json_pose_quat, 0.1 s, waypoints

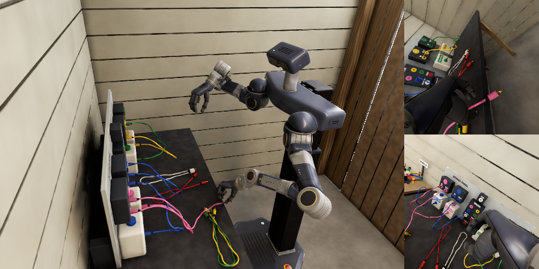R 425 -140 406, 17 22 -96, 95 23 22, 24, tips 15 27 124, 24 66 126, 6 66 125, -10 40 66, -21 39 60. L 354 118 35, 32 7 -94, -43 90 -8, 22, tips 15 -28 124, 23 -65 125, 6 -66 125, -10 -40 66, -21 -39 59. Base. Camera 739 1098 1014, -22 -83 -51, -97 25 2
{"right": {"position": [0.425, -0.140, 0.406], "rotation": [0.001, -0.606, -0.783, -0.140], "gripper": 0.024, "thumb": [0.015, 0.027, 0.124], "index": [0.024, 0.066, 0.126], "middle": [0.006, 0.066, 0.125], "ring": [-0.010, 0.040, 0.066], "little": [-0.021, 0.039, 0.060]}, "left": {"position": [0.354, 0.118, 0.035], "rotation": [0.167, -0.222, 0.961, -0.003], "gripper": 0.022, "thumb": [0.015, -0.028, 0.124], "index": [0.023, -0.065, 0.125], "middle": [0.006, -0.066, 0.125], "ring": [-0.010, -0.040, 0.066], "little": [-0.021, -0.039, 0.059]}, "base": [0.000, 0.000, 0.000]}

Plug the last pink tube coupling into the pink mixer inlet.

{"right": {"rotation": [0.002, -0.605, -0.784, -0.141], "gripper": 0.023, "index": [0.024, 0.065, 0.126], "ring": [-0.010, 0.041, 0.066]}, "left": {"position": [0.337, 0.110, 0.024], "rotation": [0.166, -0.225, 0.960, -0.004], "gripper": 0.016, "thumb": [0.016, -0.033, 0.123], "index": [0.023, -0.062, 0.124], "middle": [0.006, -0.064, 0.124], "ring": [-0.010, -0.040, 0.065]}}
